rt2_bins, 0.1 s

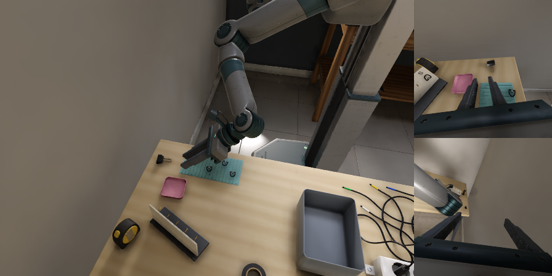R 509 23 442, 46 78 -43, 88 -36 30, 128. L 533 538 57, 73 10 -67, 9 -99 -5, 32. Camera 362 1061 739, 13 -68 -72, -98 -18 -1

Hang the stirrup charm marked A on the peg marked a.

0 128 128 128 128 128 128 0 124 115 127 126 132 115 192
